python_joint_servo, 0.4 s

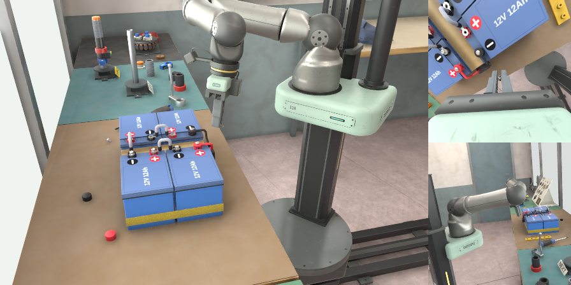R joints 74 81 98 128 -87 88 -55, 449 -90 893, 15 -5 -99, -93 -34 -12, 8. Torso joints 486. Camera 1133 392 1312, -70 -51 -50, -58 81 -1
arm.servo_j([1.297, 1.415, 1.713, 2.237, -1.512, 1.541, -0.955])
arm.gripper.move(0.008)
torso.move(0.486)

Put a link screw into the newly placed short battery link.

arm.servo_j([1.252, 1.235, 1.611, 2.365, -2.001, 1.550, -1.055])
arm.gripper.move(0.005)
